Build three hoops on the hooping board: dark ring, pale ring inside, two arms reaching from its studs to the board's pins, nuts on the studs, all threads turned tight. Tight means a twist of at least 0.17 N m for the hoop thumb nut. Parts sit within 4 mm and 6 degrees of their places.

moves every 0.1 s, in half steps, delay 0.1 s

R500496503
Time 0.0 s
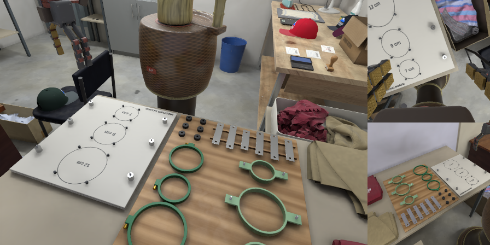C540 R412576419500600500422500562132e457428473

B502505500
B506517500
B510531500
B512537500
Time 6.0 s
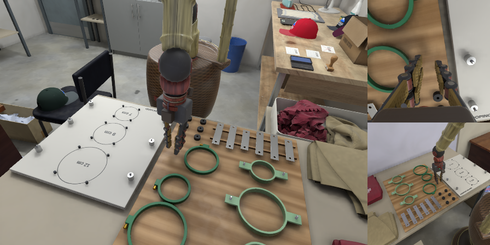C540 R496625374500600500412500547024e499470436

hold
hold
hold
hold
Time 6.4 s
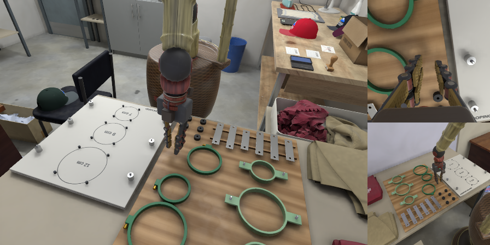C540 R496625374500600500412500547024e499470436

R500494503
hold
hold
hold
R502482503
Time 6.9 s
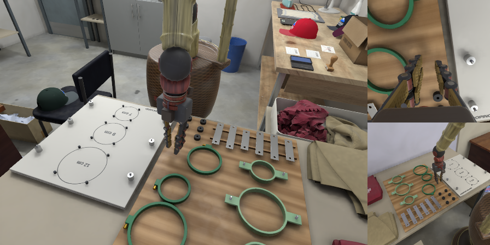C540 R496624374500600500412500547024e499470437

R508466501500496500500
R529454496500490500500
R551458492500482500500
R566476488500480500500
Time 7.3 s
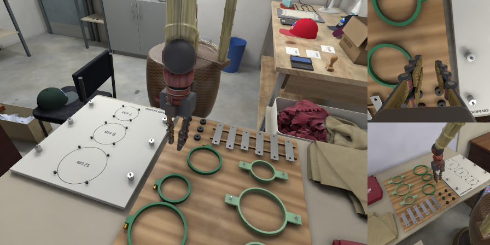C540 R503617373500600500408500539024e502467440

R565498487500480500500
R541518492500486500500
R516524498
R501516504
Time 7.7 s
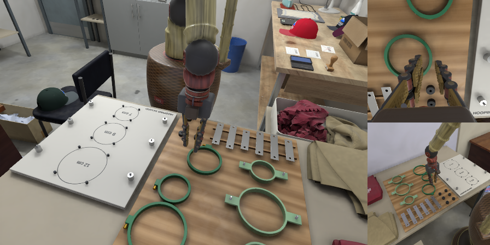C540 R511620371499600500405499532024e506469438

R498504504
hold
hold
hold
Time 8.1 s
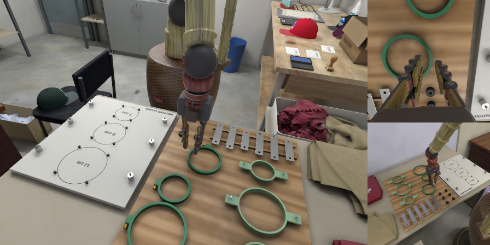C540 R510621371500600500405500532024e506469437

R497500502
R495506504502502499500
R495512504
R495518504
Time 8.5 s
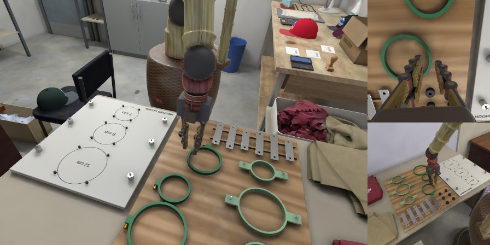C540 R510623371500600501406500533024e506470436

R497526502
R500530503
R501528502
R501520502
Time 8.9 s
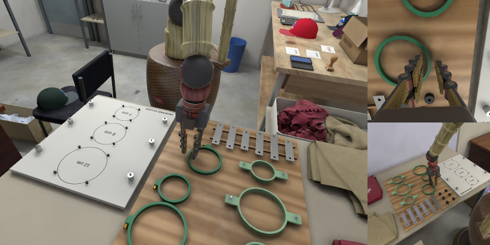C540 R510629371500600501406500533024e506474432

R500510503
R500504503
hold
hold
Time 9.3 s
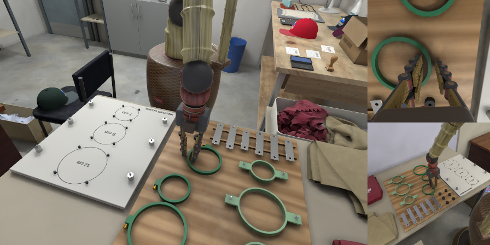C540 R510631371500600501406500533024e506475431

hold
hold
hold
R501496504
hold
hold
hold
R500496503500500500476
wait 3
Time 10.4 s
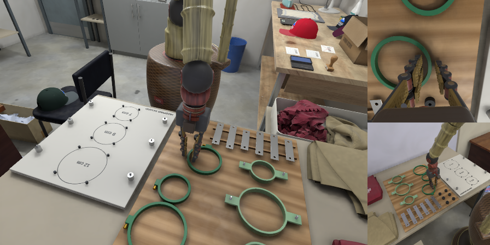C540 R510631372500600501405500533024e506475431

hold
hold
hold
hold
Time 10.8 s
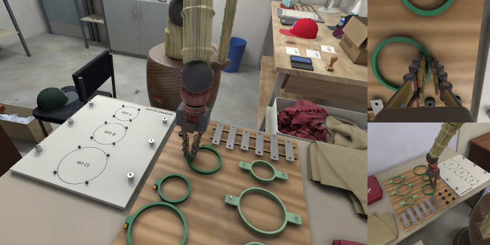C540 R510631372500600501405500533012e506475431

hold
hold
R498484504
R498464504498500501500
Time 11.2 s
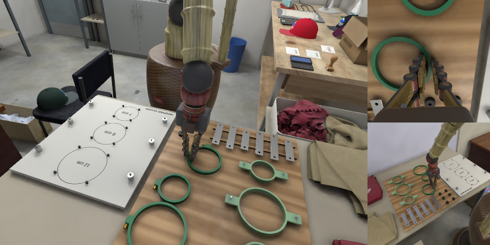C540 R510631372500600501405500533011e506474432

R476446511
R439438522
R402446535
R382460542
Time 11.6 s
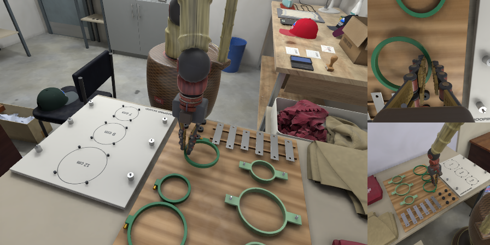C540 R502621374500600500405500533011e500467440

R375474546
R375480546501498502500
R373486547
R373490547
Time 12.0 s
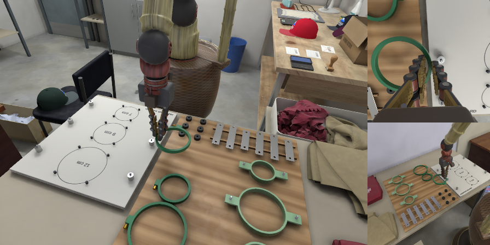C540 R477616383501600500405501532011e488463447

R371494548
R370498546
R370502546
R371506548
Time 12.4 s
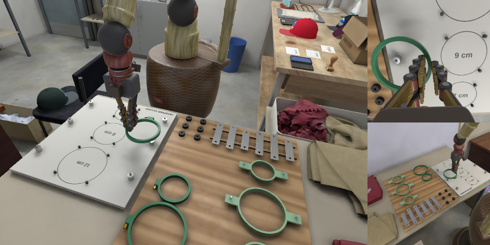C540 R452616391501600500405501532011e476464451

R379512545
R389522542501498502500
R417532532
R453538517
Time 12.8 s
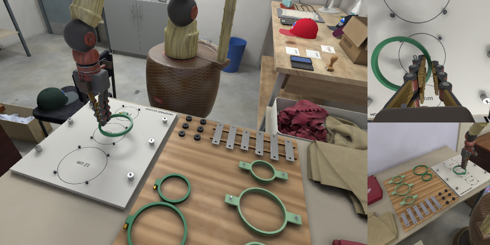C540 R427620400501600500405501531011e464468452

R483532507
R498516501
hold
hold
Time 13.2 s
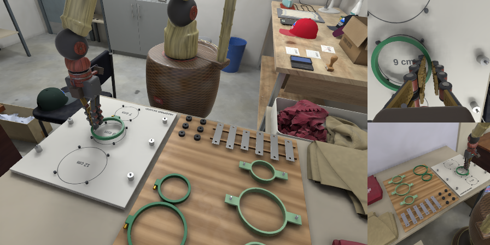C540 R425625400500600500405500531011e462470450

R500498503
hold
hold
hold
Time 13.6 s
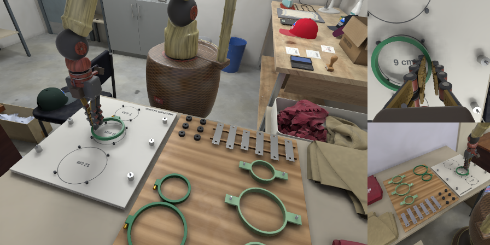C540 R425625400500600500405500531011e461470450

hold
R500498503
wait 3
R501498502498502501500
R503500500
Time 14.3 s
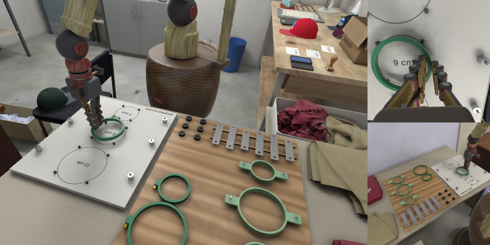C540 R425625400500600500405500531011e461471450

R504502502500502500500
R501502502500502500500
R501506502
R501510502
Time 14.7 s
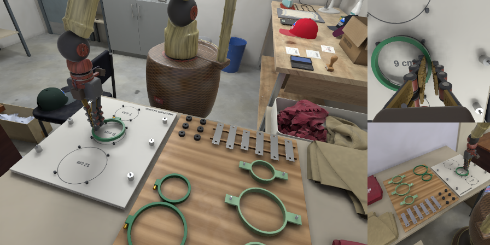C540 R425626400500600500406500533011e461471449

R500510503
R500508503
R500504503
hold
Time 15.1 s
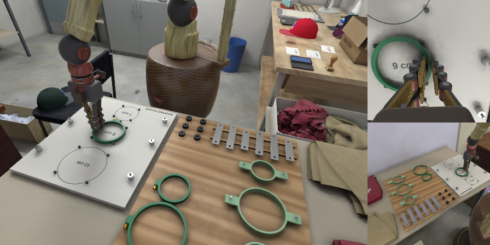C540 R425629400500600500406500533011e461473448

R500498503
hold
hold
R500498503500500500513
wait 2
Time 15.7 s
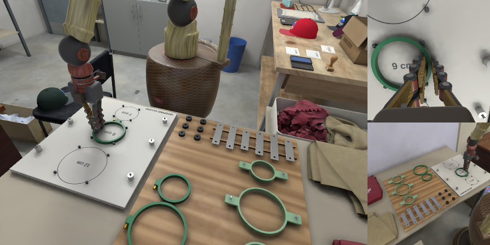C540 R425629400500600500406500533011e460473448

hold
hold
hold
R500484503
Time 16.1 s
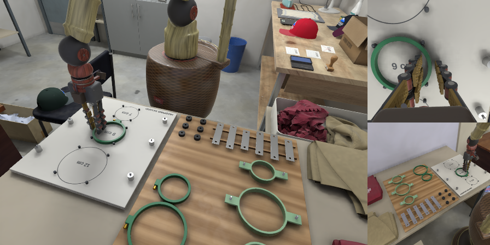C540 R425629400500600500406500533024e460473448

R500464503
R514444492498506501500
R539436476500518500500
R570444453500534500500
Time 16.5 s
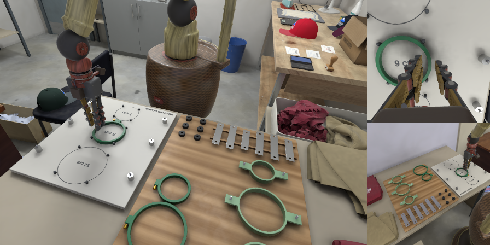C540 R428620398500600500407500538024e465468451

R594464435500544500500
R607482426499550498500
R610490423499552498500
R610492423499554498500
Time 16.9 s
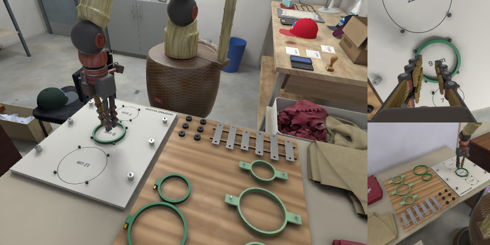C540 R446615386499600500422499562024e477466447

R611496425499554498500
R611498425498554497500
R611502425498554497500
R610504423498554497500
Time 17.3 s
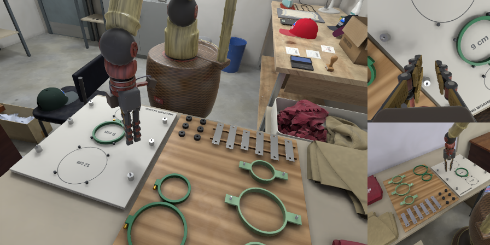C540 R468615371499600501450499586024e487469439

R610508423499554498500
R605512427499550498500
R597520433498546497500
R573528451496534498500
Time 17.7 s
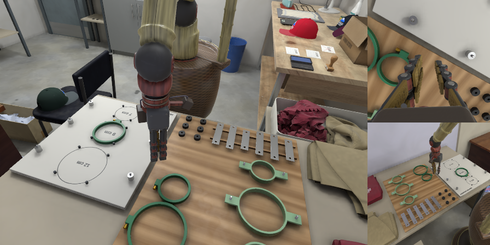C540 R490618356499600501483498599024e497475429

R540536473496520498500
R514532492499508498500
hold
hold
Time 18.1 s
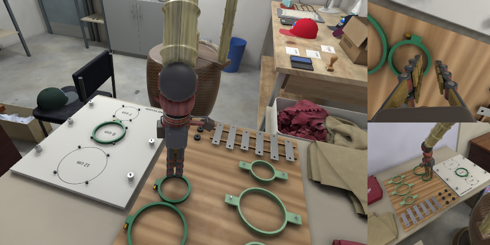C540 R497624350499600501496499600024e500480424

hold
hold
R500506503
R500514503
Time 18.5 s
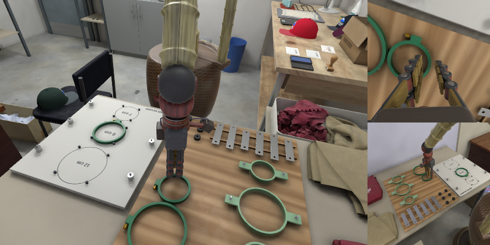C540 R497625350500600500496500600024e499480424

R500522503
R500520500
R500518503
R500510503
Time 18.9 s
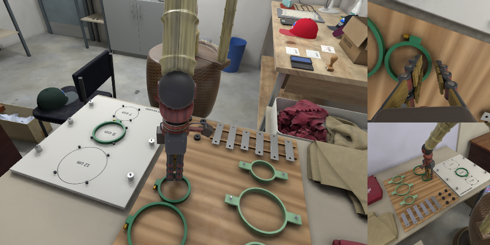C540 R497629350500600501496499600024e499483422

R500504503
R500500503
hold
hold
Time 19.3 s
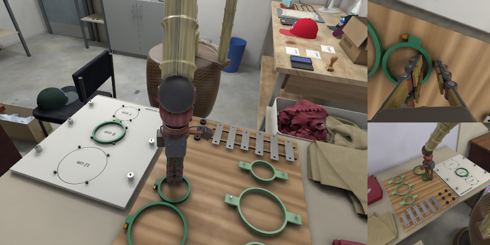C540 R497631350500600501496499600024e499484422

hold
hold
hold
R500494503
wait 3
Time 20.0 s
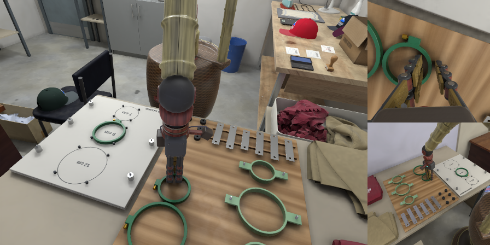C540 R497630350500600500496500600024e499483422

R501496502498500501476
hold
hold
hold
hold
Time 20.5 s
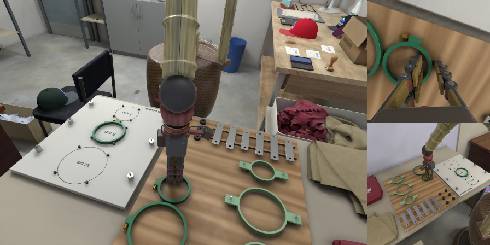C540 R498630350499600500496500600019e500483422

hold
hold
hold
hold
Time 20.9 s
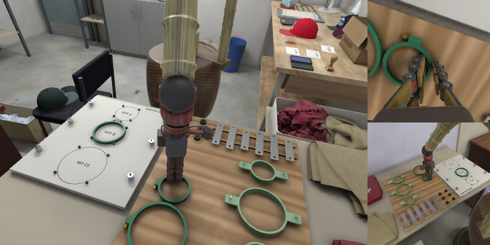C540 R498630350499600500496500600013e500483422

hold
R500492503
R500474503
R498452507499502498500
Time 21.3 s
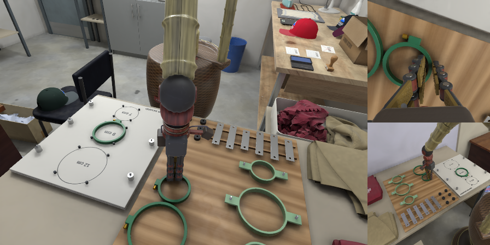C540 R497628350499600500496500600012e500482423

R486432528499514498500
R473430557502530499500
R455446588500550500500
R447470609502562499500
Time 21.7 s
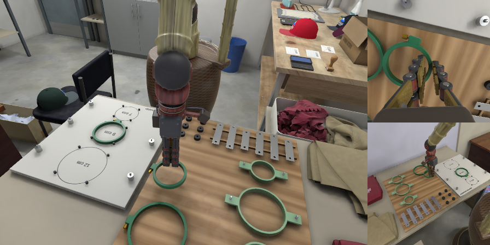C540 R491617362500600499521501598012e497472434

R439486622502570499500
R438490621503572500500
R438494621501572502500
R439498622501570502500
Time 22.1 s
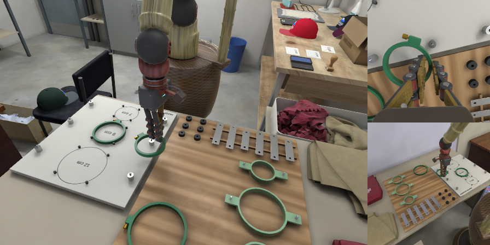C540 R480615383500600499560500580012e491463448

R439500622501570502500
R437502624503572500500
R436506622502572499500
R438510621500570500500
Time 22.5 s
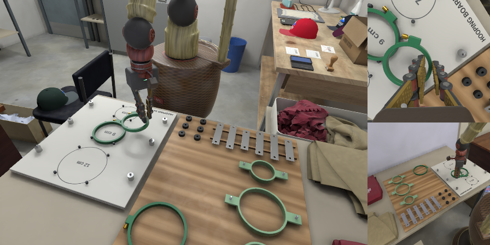C540 R466616410501600499593499537012e486458461

R443518612501564502500
R451524598502556503500
R468532564504536502500
R483536530501518502500
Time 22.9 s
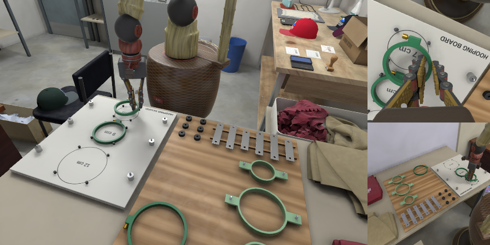C540 R458622426500600500600500505012e481458467

R496526508
R500510503
hold
hold
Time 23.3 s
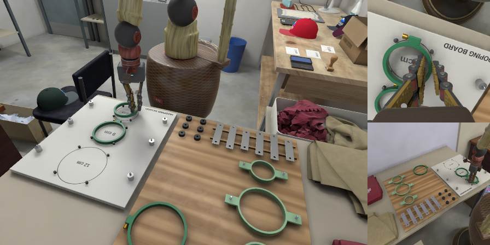C540 R458625427500600500600500504012e479460465

hold
R500500503
R500506503
R501510504
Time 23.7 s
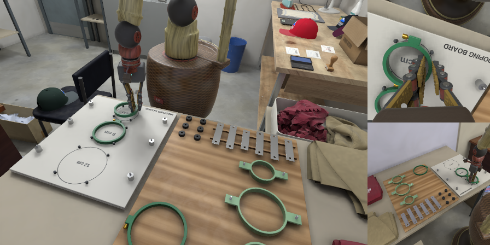C540 R457626427500600500600500504012e479460464

R500510503
R501508502
R501508502
R500506503
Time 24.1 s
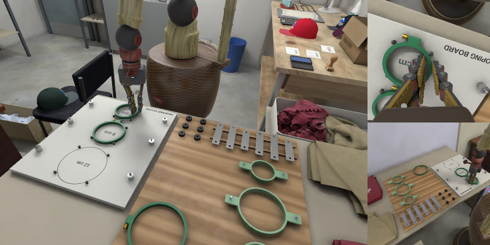C540 R458628427500600500600500504012e478462463

hold
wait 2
R498498501500500500511
hold
hold
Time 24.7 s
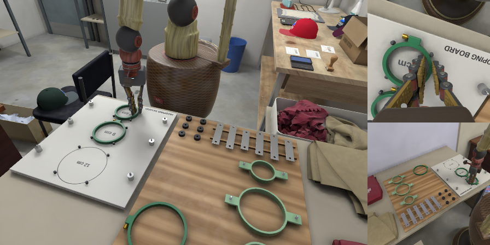C540 R457628427500600500600500504012e478462462

hold
hold
hold
R502484503
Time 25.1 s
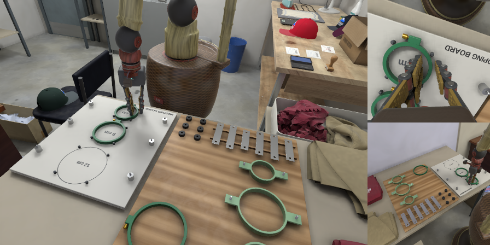C540 R457628427500600500600500504024e478462462

R501464502
R507448480500490500500
R518446440500472500500
R529454401500456500500
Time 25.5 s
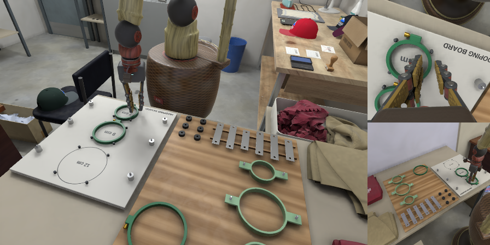C540 R459620422500600500599501512024e482458465

R535466379500446500500
R538478373502442499500
R538486373502440499500
R538488373499440498500
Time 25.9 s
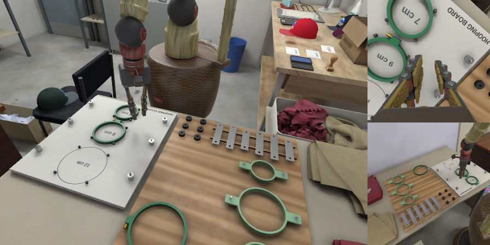C540 R466616400499600501590500544024e486461455

R539492374499440498500
R538492373496440498500
R538496373497440500500
R536498371497442500500
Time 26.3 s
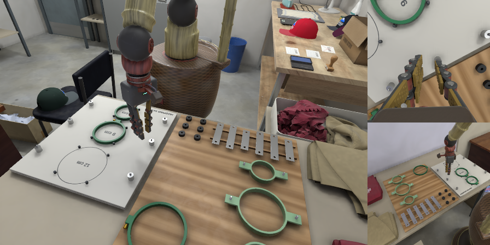C540 R474615371499600501561500579024e489468441

R538502373499442498500
R538504373499440498500
R538508373497440500500
R535512379497444500500
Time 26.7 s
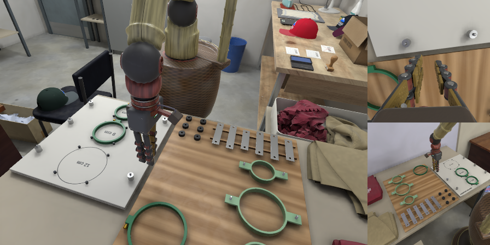C540 R481616348500600501529499596024e492479425

R531520390497448500500
R524526418497460500500
R514536455497478500500
R504530485497492500500
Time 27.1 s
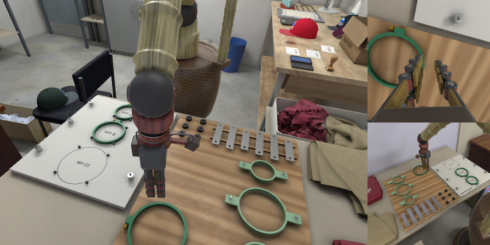C540 R487620328499600501497499600024e495491414

R500516500
hold
hold
hold
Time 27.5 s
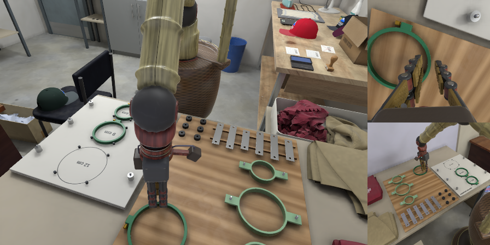C540 R488624327500600500496500600024e495493413

hold
hold
R498506504
R498514501
